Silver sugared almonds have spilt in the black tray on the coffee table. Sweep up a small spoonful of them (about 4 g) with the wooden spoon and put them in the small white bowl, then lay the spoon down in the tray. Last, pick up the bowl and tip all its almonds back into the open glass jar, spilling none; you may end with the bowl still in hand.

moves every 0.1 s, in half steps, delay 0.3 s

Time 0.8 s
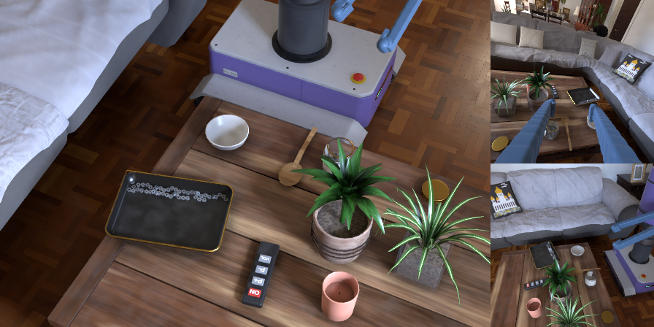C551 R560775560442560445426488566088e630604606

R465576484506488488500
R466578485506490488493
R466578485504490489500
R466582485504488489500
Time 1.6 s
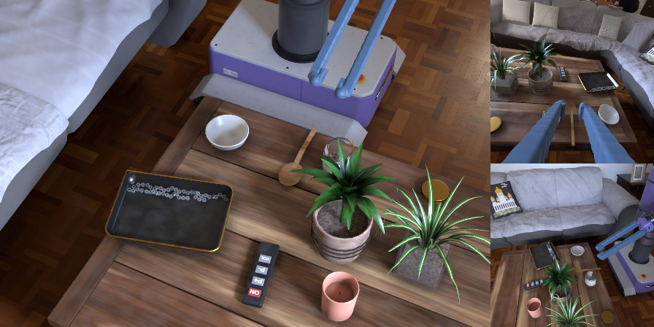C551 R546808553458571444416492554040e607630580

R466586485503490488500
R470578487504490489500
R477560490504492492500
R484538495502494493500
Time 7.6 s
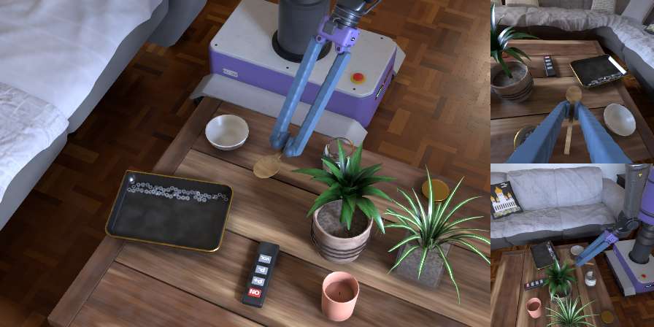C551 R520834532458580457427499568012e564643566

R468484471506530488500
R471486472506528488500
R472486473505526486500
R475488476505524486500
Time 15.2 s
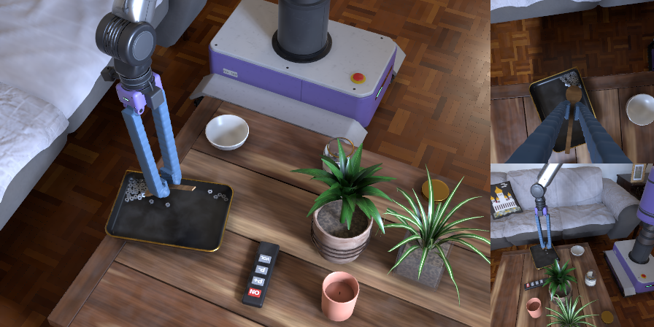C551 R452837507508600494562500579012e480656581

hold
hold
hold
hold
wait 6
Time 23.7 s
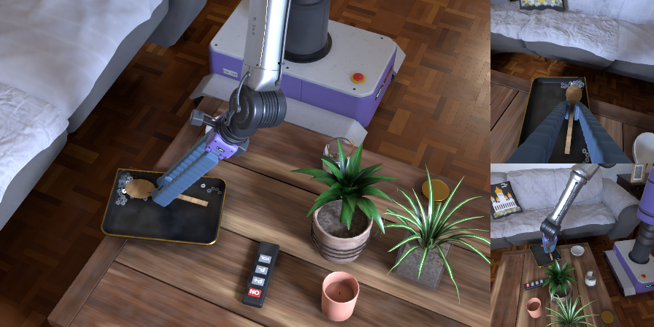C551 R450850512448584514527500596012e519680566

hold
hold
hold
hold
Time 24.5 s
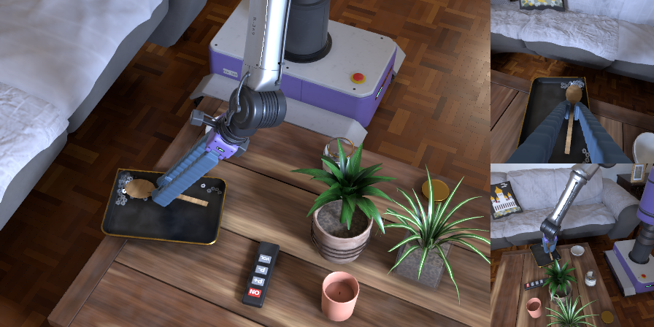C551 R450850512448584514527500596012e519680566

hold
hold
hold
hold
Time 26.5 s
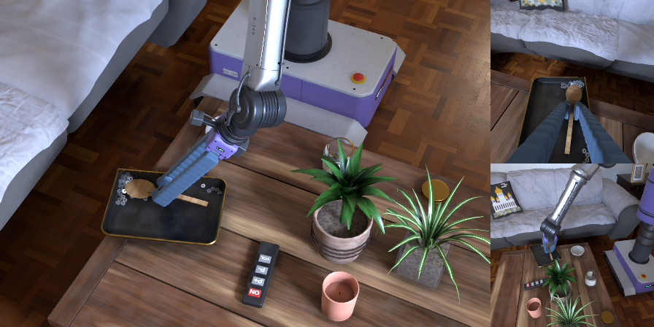C551 R450850512448584514527500596012e519680566

hold
hold
hold
R500496500502500506500
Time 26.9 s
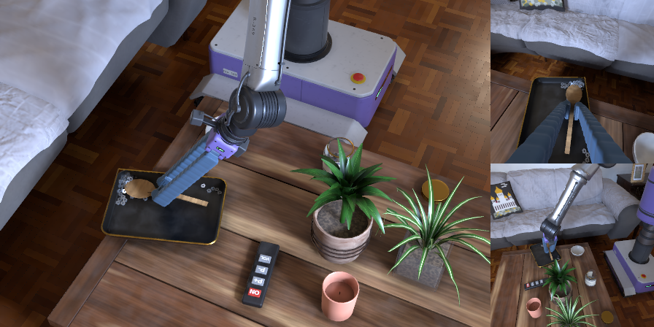C551 R450850512448584514527500596012e519680566

R499492498504500515500
R500488497506500521500
R508482497506500521500
R506480495
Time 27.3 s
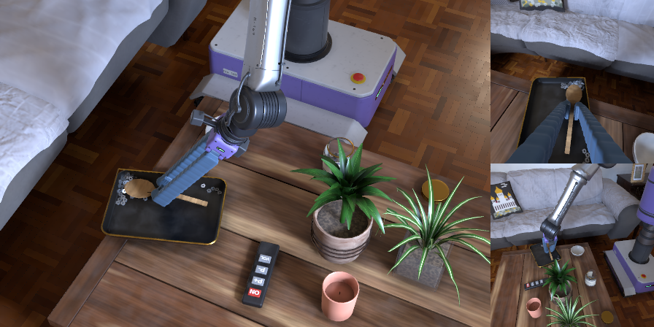C551 R450850512446583515527500596012e521683566

R508482497
hold
hold
hold
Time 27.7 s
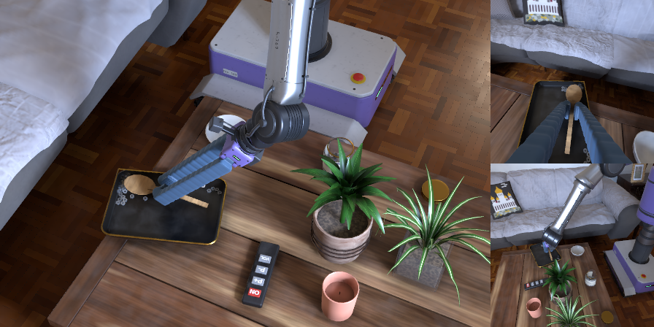C551 R451847512437576518527500596012e527688566

hold
hold
hold
R500492497499502496500
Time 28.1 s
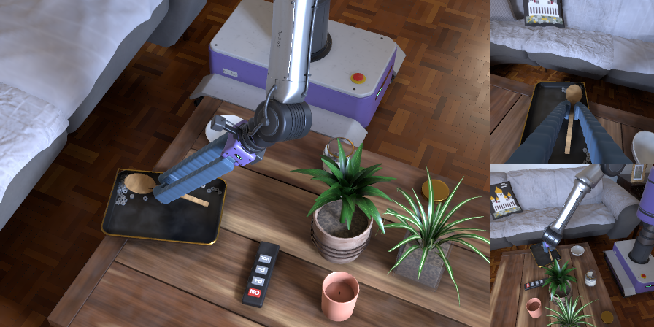C551 R451846512437576518527500596012e528687566

R498488494497504490500
R497482492494504482500
R496478491492506476500
R498474487491506472500
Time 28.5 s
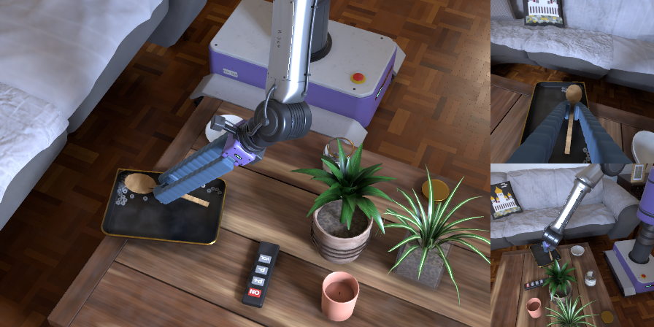C551 R451845511438576518527500596012e527686566

R494476489493506470500
R493474490492506473500
R493474490492508473500
R490478487491512474500
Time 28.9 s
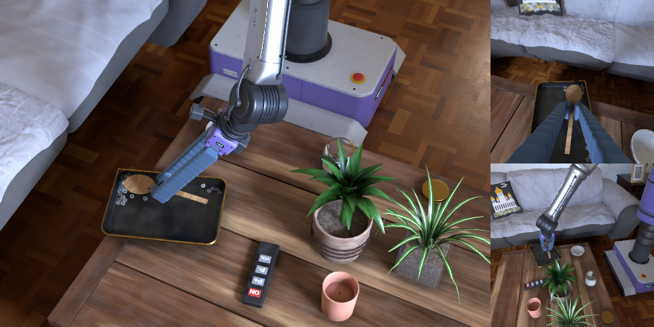C551 R450841509452587515531501595012e515671567

R487482482491516474500
R486484478490518477500
R487488480490518480500
R484488482488520481500
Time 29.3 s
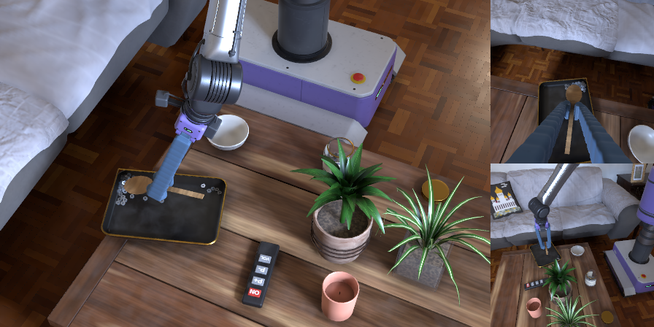C551 R449837507468594512536500593012e506665570

R483484480488520481500
R482486483488520481500
R484488485487520482500
R484490485485520484500
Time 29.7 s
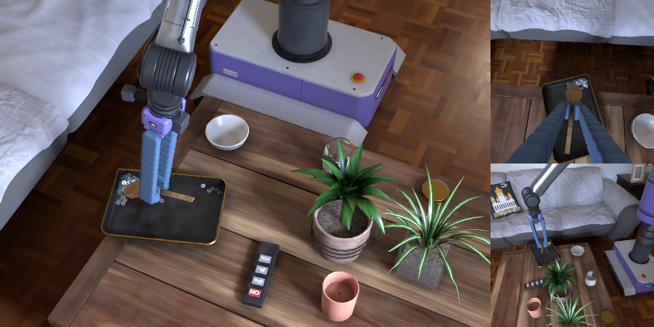C551 R445834502486599508551500586012e492667575

R482490486485522484500
R484494485488524487500
R484496482490526490500
R484500485492526493500
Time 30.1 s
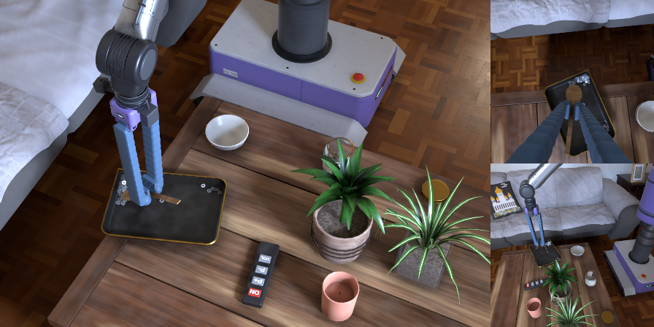C551 R442831498499600500563500577012e482668579

R484500485492526493500
R484500485491528494500
R484500485491528494500
R485500486491528494500
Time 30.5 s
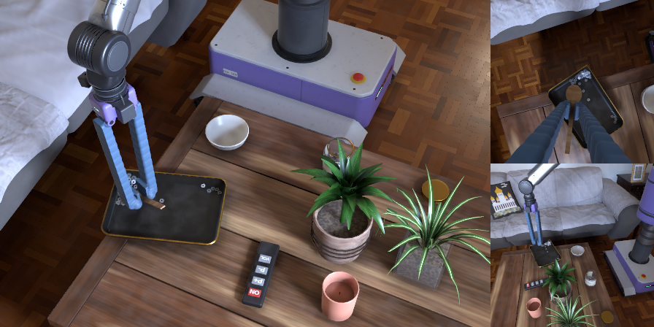C551 R439831495505600494575500566012e478670582

R484502489491528494500
R486502491490524497500
R488502491492520499500
R494508495496514498500
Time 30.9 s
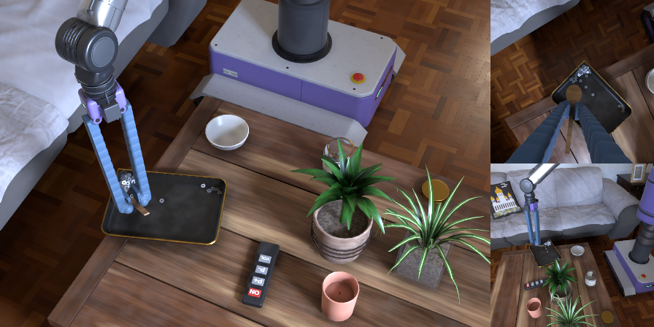C551 R435832492508599486589499546012e473670585

R498510497
R500510497
R502506499498500501500
hold
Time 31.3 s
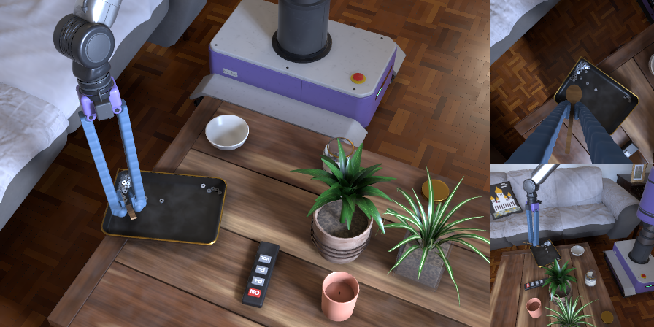C551 R433833490507598481594500535012e472668586

R500496500
hold
hold
R495500504500502500500
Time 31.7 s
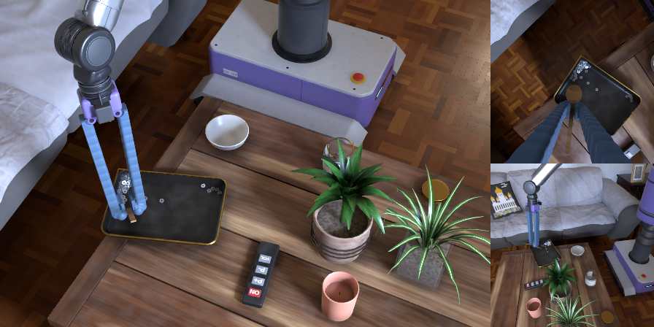C551 R433835490507598480594500534012e472669586

R490502507500506500500
R490502513500508500500
R493498520500510500500
R497500530500512500500
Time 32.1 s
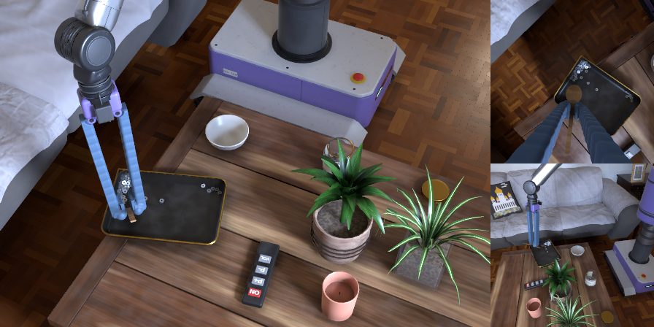C551 R432835490507598480594500533012e471670586

R499498538503514500500
R499498543503514500500
R501498542503512500500
R502498533503504498500
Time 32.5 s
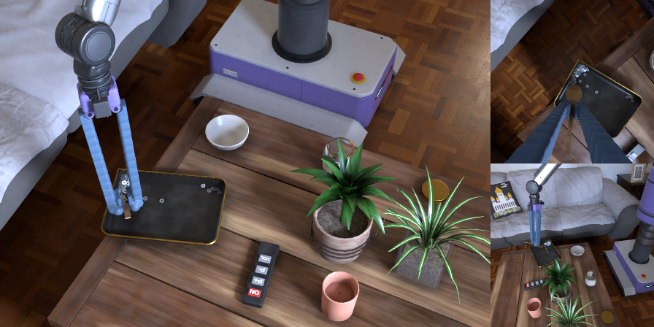C551 R430836494506598479596500526012e470665587

R506498525503494498500
R506498515503484498500
R510498510502476499500
R512500509500472500500
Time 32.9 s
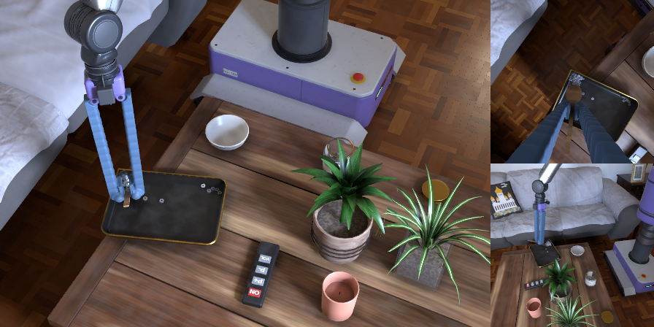C551 R431836503504598479598500519012e468656589

R512498509500472500500
R510498510500472500500
R510500510500472500500
R510498513500470500500
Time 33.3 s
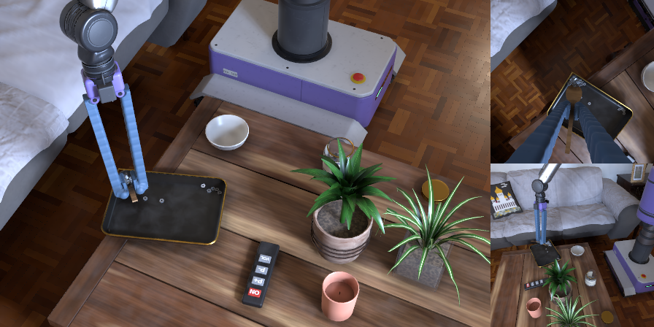C551 R433836505508598481593500537012e468657589

R510500513502472499500
R508500511502472499500
R508500514500472500500
R508500514499476498500
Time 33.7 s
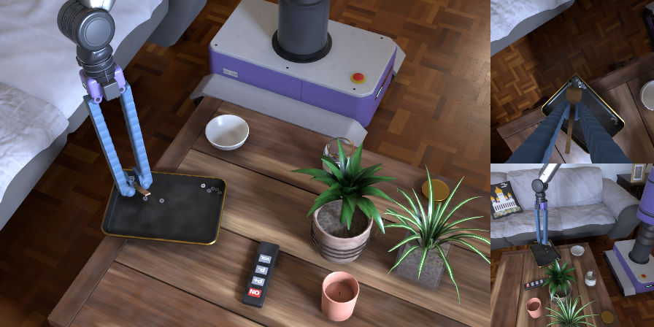C551 R435836508511598483583500556012e467658590

R506500511500482497500
R502502506502490499500
hold
hold
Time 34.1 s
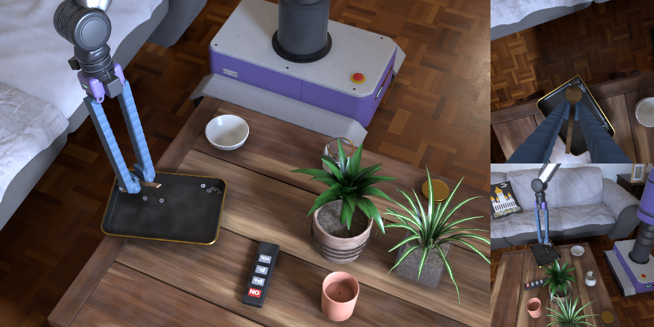C551 R437836510515598485571500571012e466660590

hold
hold
hold
hold
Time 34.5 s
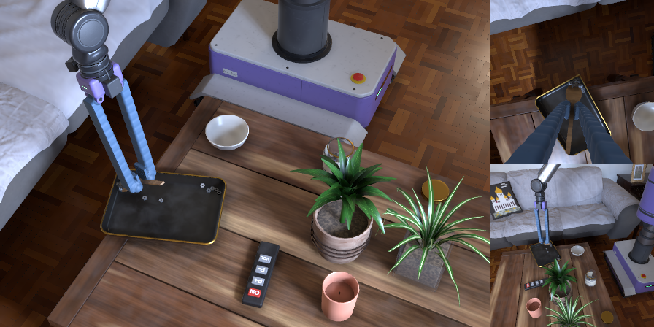C551 R437836510516598486569499573012e466660590

hold
hold
hold
hold
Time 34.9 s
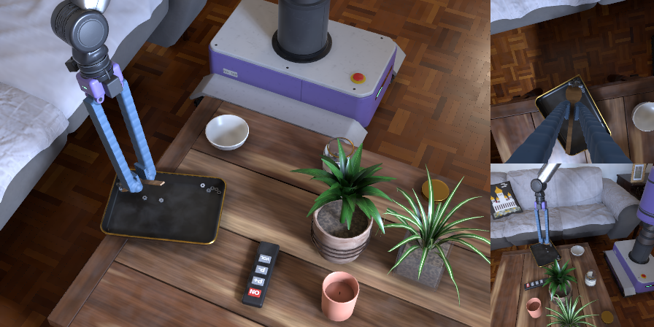C551 R437836510516598486568499573012e466660590

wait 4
R501502502502494503500
R504504502506488505500
R507506502509484508500
R508506504510480510500
R508506504510478513500
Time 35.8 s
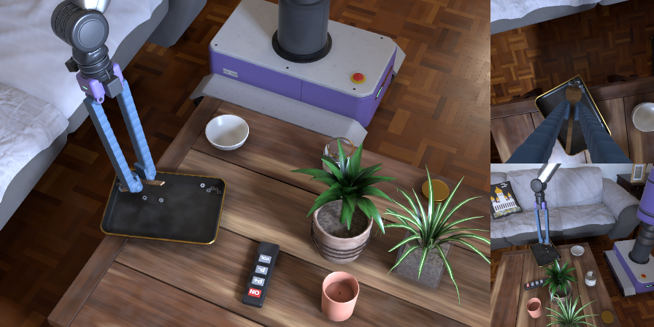C551 R437836511515598488566499575012e467661589

R508506504510478513500
R509508506510478513500
R508508507510478513500
R509508508508478514500
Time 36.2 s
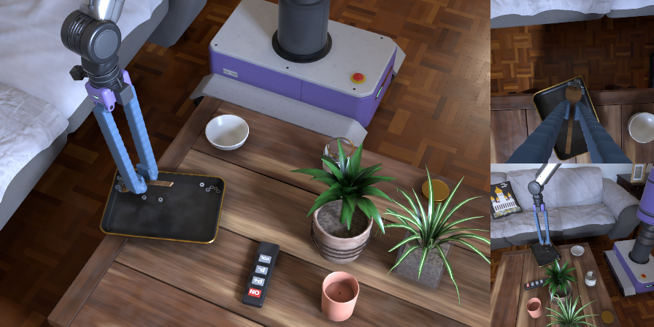C551 R438838511510599495556498583012e472663586

R507508510507478512500
R509508508508480514500
R509510508509484516500
R511512504507488520500
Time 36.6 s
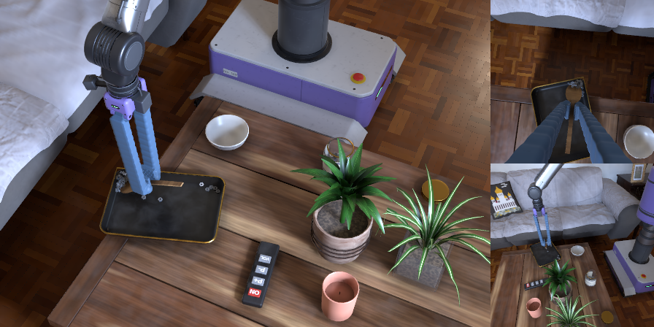C551 R440840513500600503542498591012e479664581

R510514503507492522500
R510514500505496524500
R510516500505496524500
R510516503505494524500
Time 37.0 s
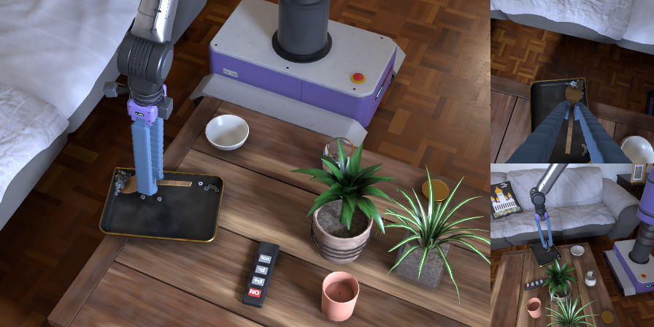C551 R442843514488599507531497595012e488663577

R508516504505494524500
R507514502504496522500
R503510500502498516500
R501504502502498509500
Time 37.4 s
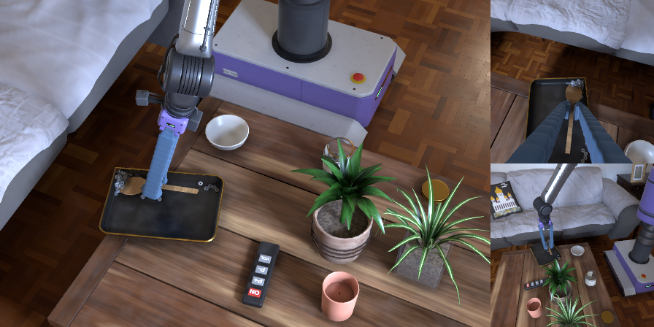C551 R445847515469594510527499596012e502667571

hold
R500498500
hold
hold
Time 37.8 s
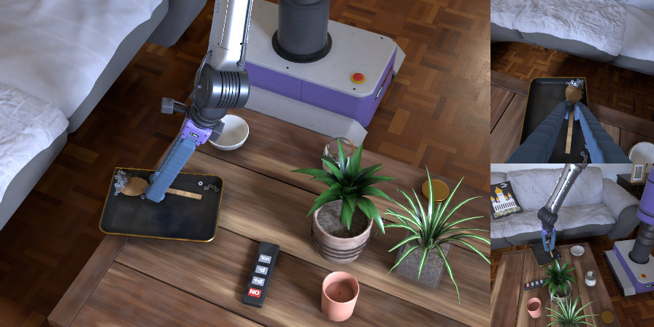C551 R446849515459591511525499597012e508670569

hold
hold
hold
R500498500500500503500
